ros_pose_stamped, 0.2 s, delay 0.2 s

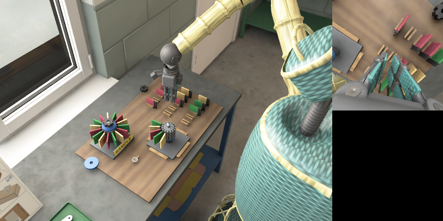R 613 -114 111, -1 1 -100, 35 -94 -2, 15. Camera 59 681 1046, 40 -56 -73, -81 -59 0
pose: {position: {x: 0.6129, y: -0.1144, z: 0.1111}, orientation: {x: -0.984, y: -0.176, z: 0.003, w: 0.008}}
gripper: {position: 0.0150}

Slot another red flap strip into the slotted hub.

pose: {position: {x: 0.6409, y: -0.1674, z: 0.0833}, orientation: {x: -1.000, y: -0.014, z: 0.004, w: 0.003}}
